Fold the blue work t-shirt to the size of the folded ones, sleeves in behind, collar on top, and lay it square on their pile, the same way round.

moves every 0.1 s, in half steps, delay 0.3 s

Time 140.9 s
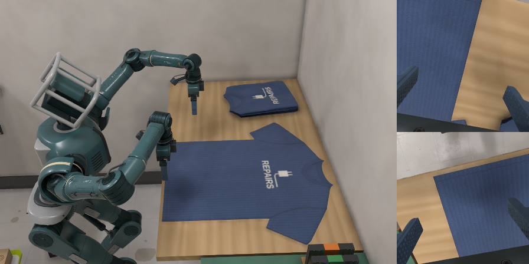C537 R456768554500600500500500600110e426726487 L482766654501600500500500600110e417724690

hold
R509494508501498498500 L503496509501498498500
R525486520501496496500 L508488524501494496500
R539480531500496493500 L511480537501490496500
R548474540500494493500 L513476545502490494500
R555470547501492491500 L516472552501488491500
R562466551501492488500 L519468558501486491500
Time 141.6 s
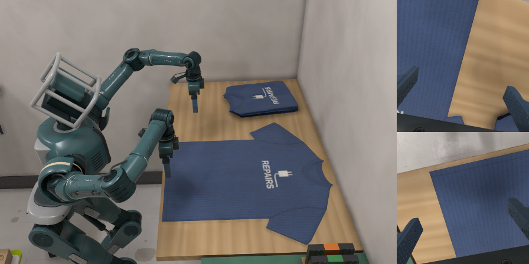C537 R460766557503600500498500600110e427725489 L483764657503600501497499600110e416724691

R565464554501492488500 L519466561501484491500
R567464555501492488500 L519466561501484491500
R568464556501492488500 L520464564501484491500
R568464556502492487500 L520466564502484489500e495488497
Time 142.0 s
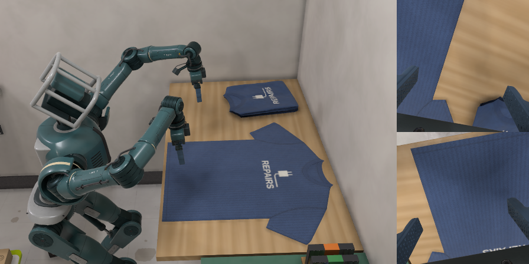C537 R472758567509600501493500600110e432723501 L487757669508600502487499599110e414724692

R565466551503492488500 L520468557502486489500
R558468546502492489500 L516470552503488492500
R551472542501494491500 L515474546502488494500
R543476536501496491500 L512480539502490494500
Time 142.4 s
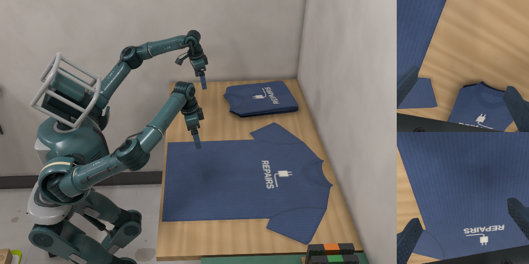C537 R487750579517598503486500599110e435721518 L491750683515599504475500597110e413722692

R529484522500496493500 L509486526502494497500
R512494508 L503494509501498498500
hold
L500500500
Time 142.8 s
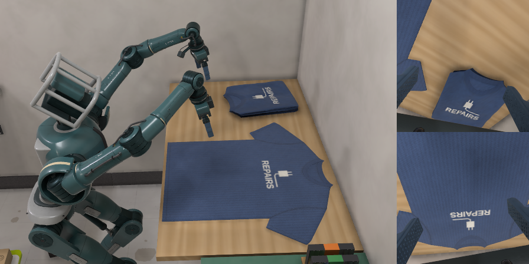C537 R497745588523597504482500598110e435720536 L494745693519598507467500594110e414721691

hold
B500501497
B502504488
B503508477
B505511465
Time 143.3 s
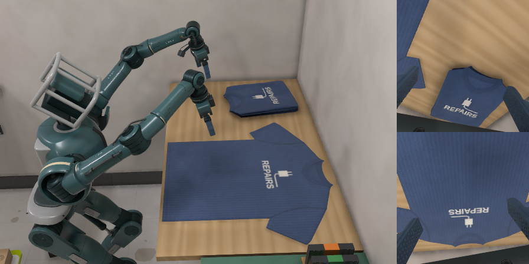C537 R498744588524597504481500598110e435720538 L494744693519598507467500594110e414721690

B507515455
B508518446
R502500501 B509520438
B510521433
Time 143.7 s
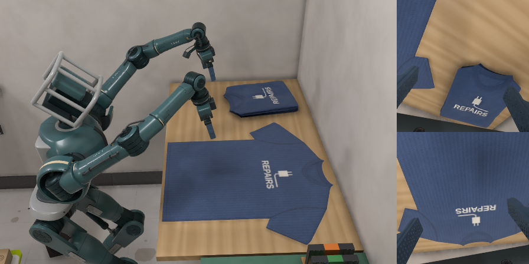C537 R499744582524597503488500599110e433720536 L502744687520598506473500596110e422721689

B511523428
B511524424
B512525423
B512524424
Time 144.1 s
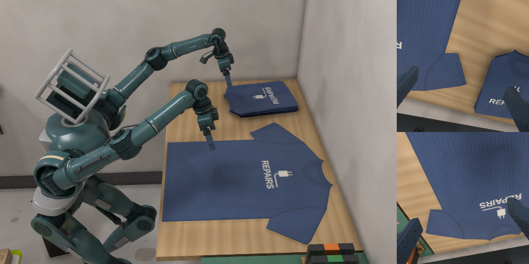C537 R500744564524597498506500600110e427720531 L523744667520598502491500600110e445721684

B511523427
B510522432
B509520438
B508518444
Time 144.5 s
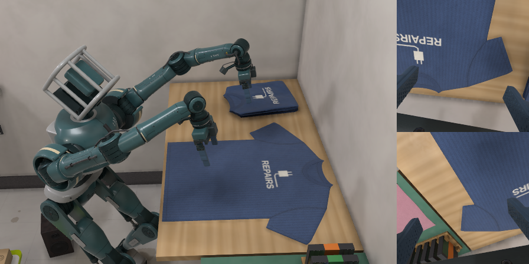C537 R497744542523597493530500596110e418720527 L543744636520598497515500599110e471721671

B507515454
B505511465
B503507476
B501504488
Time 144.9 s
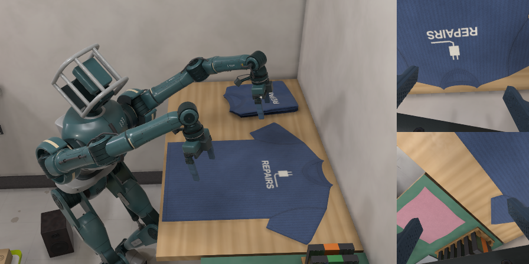C537 R491744524521597489548500588110e410720524 L554744608519598493534500594110e490721655

hold
B500500499
B501501497
B501502495
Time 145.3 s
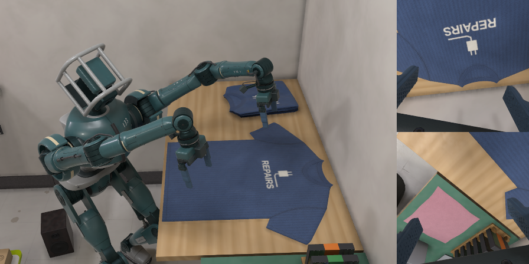C537 R487744517520597487554500584110e407720524 L557744596519598492541500591110e497721648

B501502494
B501502493
B501503491
B501504490
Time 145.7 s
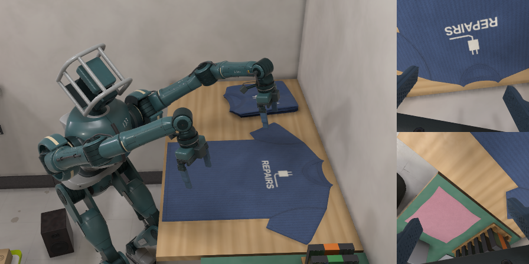C537 R487744516520597487555500583110e407720524 L557744594519598491542500591110e498721648

B501504489
B502504488
B502504486
B502505485
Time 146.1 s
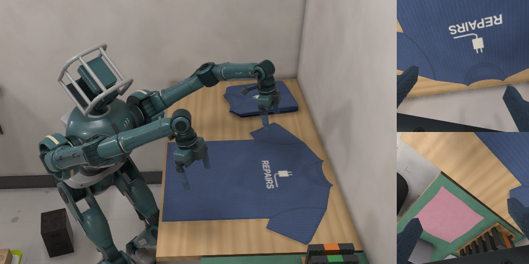C537 R485744514520597486557500582110e406720524 L558744591519598491544500590110e500721645

B502505485
B502505485
B502505484
B502506483
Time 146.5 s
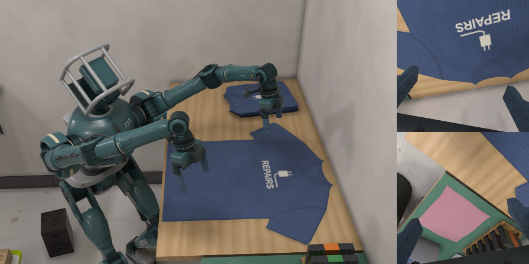C537 R483744511519597485561500580110e404720524 L559744584518598490548500588110e503721641

B503506483
B503506482
B502506482
B502505483
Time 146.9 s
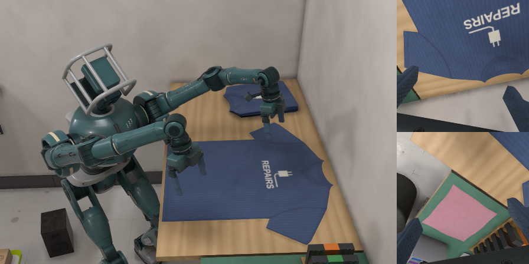C537 R480744507518597484564500577110e402720524 L559744577518598489552500585110e506721636

B502505483
B502506483
B502506483
B502505485
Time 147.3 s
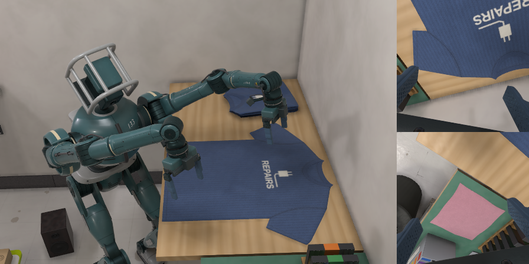C537 R477744503518597483568500573110e400720524 L560744568517598488556500583110e510721631

B502505485
B502504486
B502504487
B502504488
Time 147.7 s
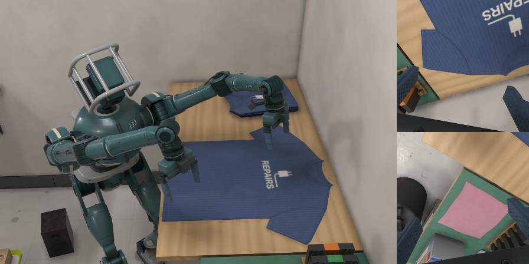C537 R474744499517597483572500569110e398720524 L560744560516598488561500580110e513721625

B502504489
B501503490
B501503492
B501502493
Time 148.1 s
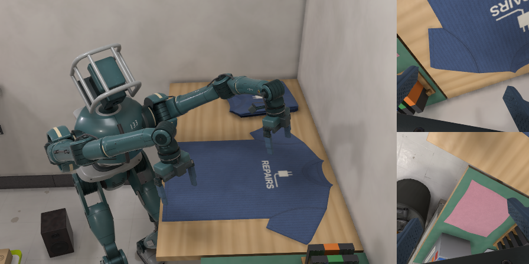C537 R471744496516597482575500566110e396720525 L559744554516598487564500577110e515721621

B501502494
B500501496
B500501498
hold
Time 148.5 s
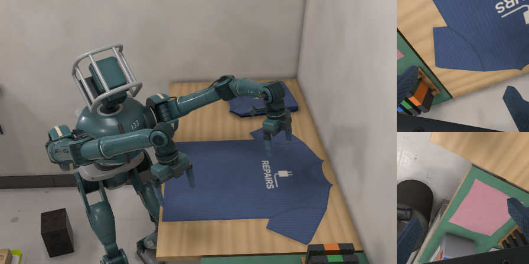C537 R469744495515597481577500564110e395720525 L559744550516598486566500575110e517721617

hold
hold
hold
hold
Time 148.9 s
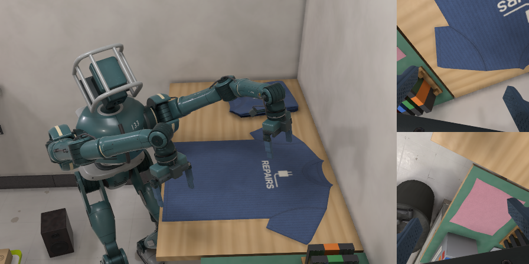C537 R469744494515597481577500564110e394720525 L559744548515598486566500575110e517721617

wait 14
R498508506500506500460 L506508502500498500460
R497514515503514499460 L512514503499496497460
R497520519503518499460 L514520505499494497460
R495520521503520499463 L516520506498492499462
R494522523503522499500 L517522504499492497500
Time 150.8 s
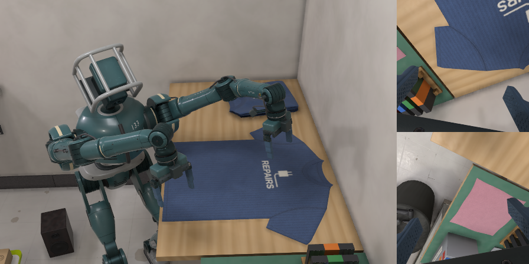C537 R468745495515597481578500562107e394720524 L559745549516598486566500575108e518721617

R493524524504522498500 L518524505499492497500
R495526525504524498500 L520526506499492497500
R494526527503526499500 L520526506498492496500
R494528530503528499500 L523528506498492496500
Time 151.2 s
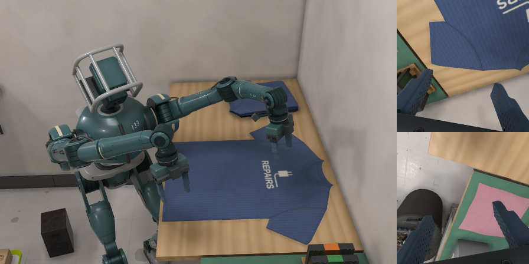C537 R468749499513597481587498550071e391721522 L563749549518597487562499578072e519723619

R493530532504530498500 L524530507499490497500
R493532532504530498500 L523532506499490497500
R493532532504530498500 L523532506498490496500
R494532534506532499500 L526534508498490496500
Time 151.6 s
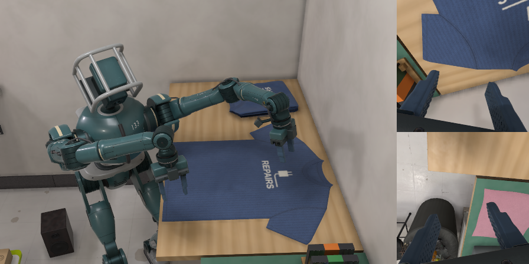C537 R466755505510598481595496532061e389721520 L567755551521597487557499582061e521726621

R493534536506534499500 L528534509499490494500
R491536538506536499500 L528536509499488494500
R491536538504536498500 L526536508498488496500
R491538538504536498500 L529536507498488496500
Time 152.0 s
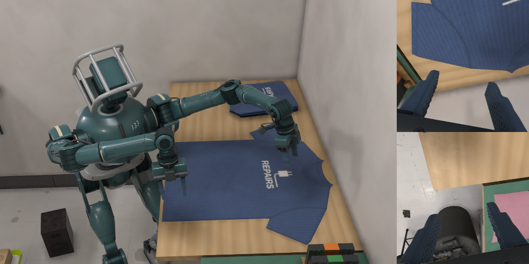C537 R465762512507598482600494508061e387722519 L573762552525596488550498586061e523729622

R490540539506536499500 L529536507498488496500
R493538539507538497500 L529538510498488496500
R493536539505538496500e505498503 L529538510499488494500
R492538540504538498500e506496506 L530540508499488494500
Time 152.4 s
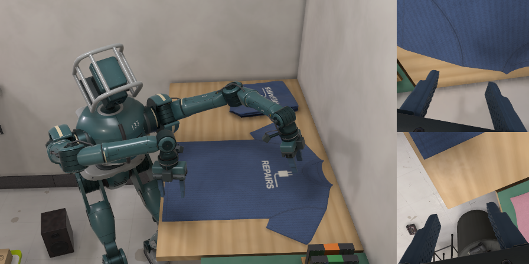C537 R463771521504598483598493481061e387723518 L579770554529595489542498591061e524733624

R492538540506536499500 L529538507498488496500
R492538540506536499500 L528536509498488496500
R492538540506538499500 L528536509499488494500
R493536539504536498500 L528536509499488494500
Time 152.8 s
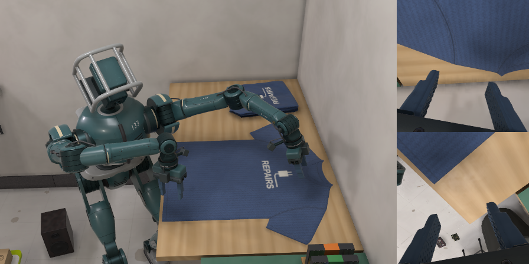C537 R461779529502599486588492453061e388723519 L585779556534594491533497594061e526736624

R493536539504536498500 L529536507498488496500
R493536539506536499500 L529536507498490496500
R493536536506534499500 L526534508499490494500
R494534534504532498500 L526532508499488494500
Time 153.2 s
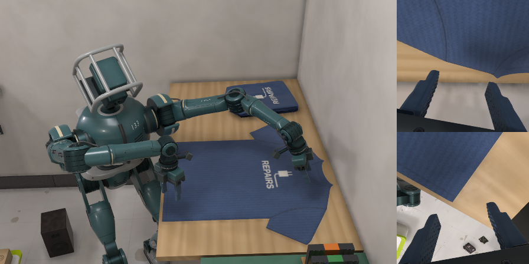C537 R460788538499599489572493431061e390724519 L591787558537592493524497597061e527740623

R494532534504532498500 L524532507498490496500
R494532534504532498500 L524532507498490496500
R495530533504530498500 L522530507498490496500
R494528530504528498500 L522528507499492497500
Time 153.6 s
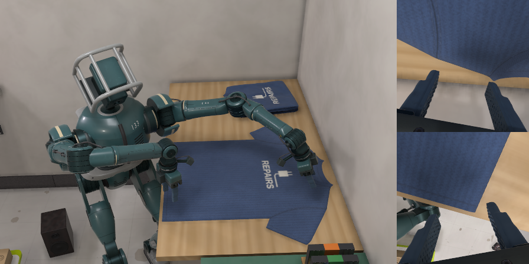C537 R458796546499600493551495414061e392725520 L598795560541591495516498599061e527743621

R495528528503526499500 L522526507499492497500
R497526527503524499500e512498511 L518524505498492496500
R495524525503524499500 L518524505498492496500
R494522523503522499500 L518522505499492497500
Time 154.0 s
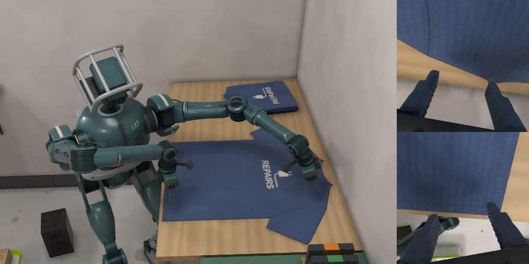C537 R457802553499600496530496405061e395726521 L603802562543590497509499600061e527747618

R497520522504520498500 L515520503499494497500
R497518519504518498500 L514518505499494497500
R496516517503516499500 L513514506499494497500
R499510509 L506510502
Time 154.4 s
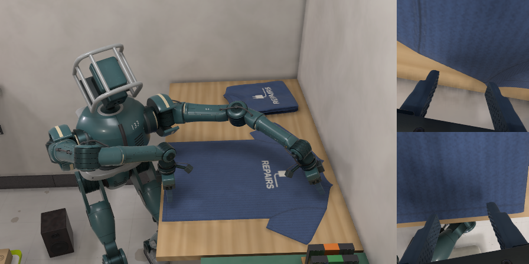C537 R456808559499600498512498401061e397726523 L607807563545589499502500600061e527751615

hold
L500500500
hold
R500500500
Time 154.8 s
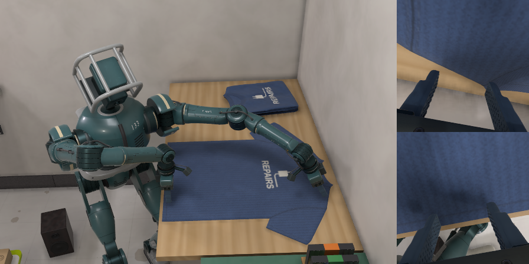C537 R455811562500600500501500400061e398727524 L609810564547588501499500600061e527753613

R499504502 L500504500
R499510502 L502510501
R500514500 L503514499
R500516500 L503516499501500498500
R498516499 L503516499499500497500
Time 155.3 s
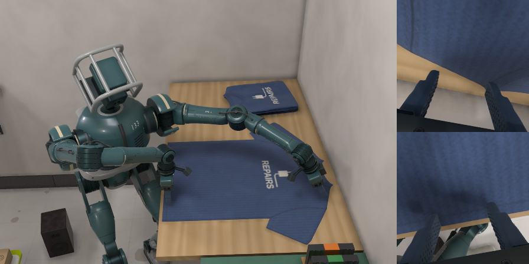C537 R455812562500600500501500400061e399727524 L609811564547588501499500600061e527753612

R497518501 L503518499
R497518501 L502518501
R497518501 L501516498
R500514500 L503514499
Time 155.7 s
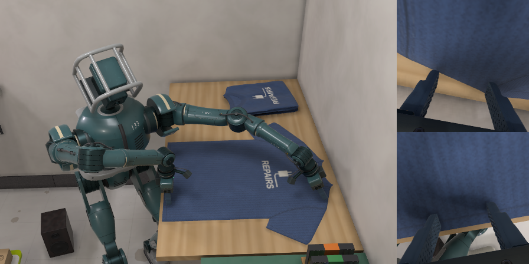C537 R455815562500600500501500400061e399728524 L610815564548588500499500600061e527755612

R500512500 L503512499501500498500
hold
hold
R497508501502500501497 L500508500500500500497
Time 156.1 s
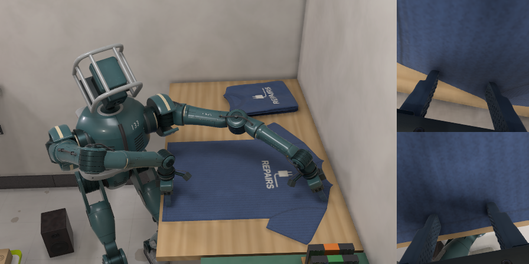C537 R455818562500600500501500400061e400730524 L610817564548588500499500600061e527757611

R497506501502500501496 L500506500
R500506500502500501508 L502506501500500500497
hold
R499506502502500501497 L500506500501500503497
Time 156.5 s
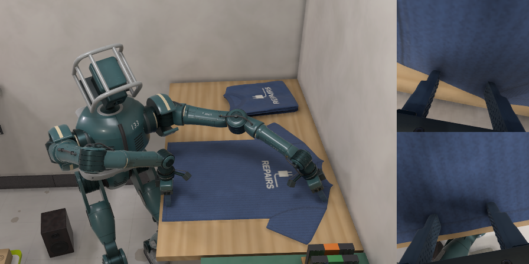C537 R455818562501600499501499400061e400729524 L610817564549587501499500600058e527757611

hold
R498506499502500501497 L500506500500502500497
hold
R500506500502500501497 L502506501500500500497
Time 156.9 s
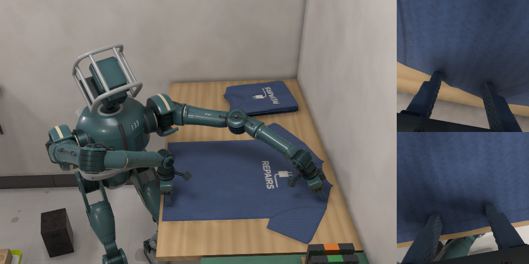C537 R455818562501600500501500400056e400729524 L610817564548587501499500600053e527757611

hold
R499506502500500500497 L500506500502500501497
hold
R497506501502500501497 L500506500499500502497
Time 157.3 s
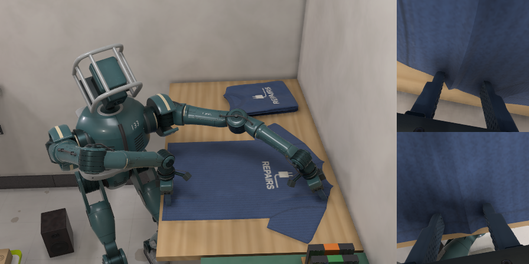C537 R455818562500600500501500400051e400730524 L610817564549587500499500600047e527757611

hold
R498506499502500501497 L500506500500500500497
hold
R500506500501500503497 L500506500502500501497
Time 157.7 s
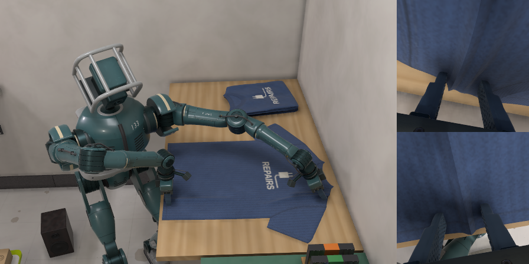C537 R455818562501600500501500400046e400729524 L610817564549587500499501600041e527757611

hold
R499506502502500501497 L500506500500500500497
hold
R500506500500500500497 L500506500499500502497
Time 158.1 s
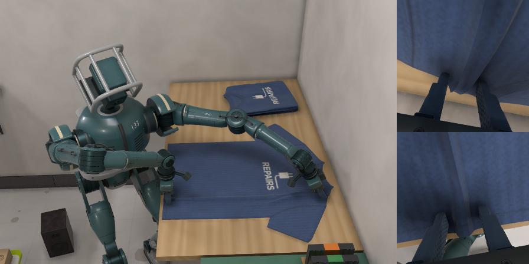C537 R455818562500600500501500400040e400730524 L610817564549587501499500600036e527757611

hold
R497506501502500501497 L500506500502500501497
hold
R498506499502500501497 L500506500500502500497
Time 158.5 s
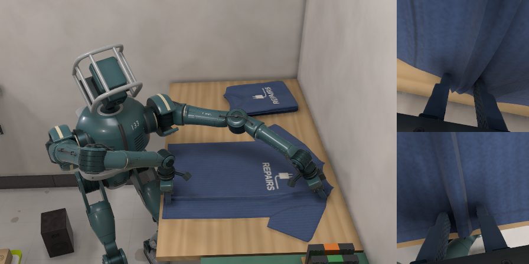C537 R455818562501600500501500400035e400730524 L610817564549587500499501600030e527757611

hold
R500506500499500502497 L502506501502500501497
hold
R498506499502500501497 L500506500500500500497
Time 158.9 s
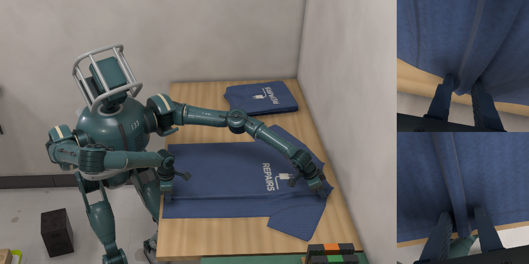C537 R455818562501600500501500400029e400730524 L610817564549587500499500600025e527757611

hold
R499506502500500500497 L500506500499500502497
hold
R498506499502500501497 L500506500502500501497
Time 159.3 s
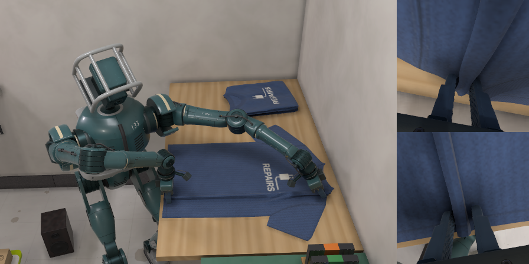C537 R455818562500600500501500400024e400730524 L610817564549587500499500600019e527757611

R498506499
R498506499499500502497 L500506500500500500497
R498506499499500502500
R499506502502500501497 L501506503500500500497
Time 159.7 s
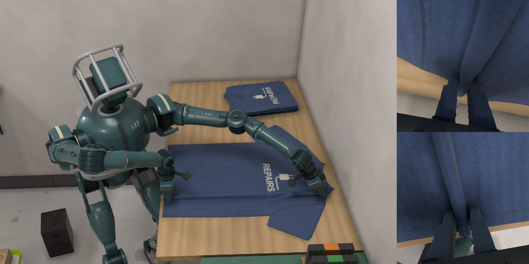C537 R455818562501600500501500400019e400730524 L610817564549587501499500600014e527757611

hold
R499506502500500500497 L500506500501500503497
hold
R498506499501500503497
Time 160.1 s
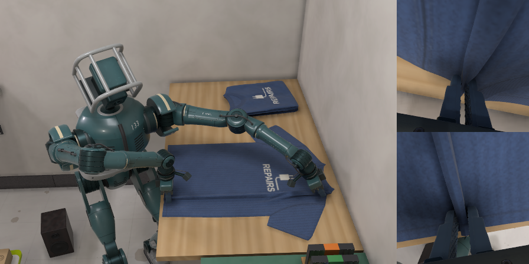C537 R455818562501600500501500400014e400730524 L610817564549587500499500600008e527757612

hold
R499506502500500500497
R499506502500500500500 L501506503500500500508
hold
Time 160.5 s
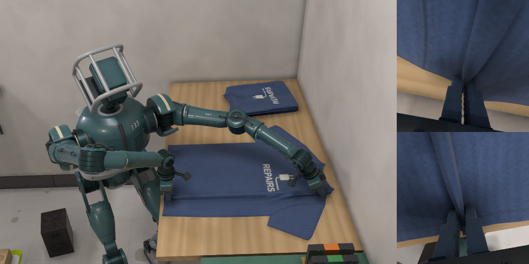C537 R455818562500600500501500400009e400730524 L610817564548588500499500600005e527757611

hold
hold
R498494499 L499494502502500501490
R498484499 L499482502
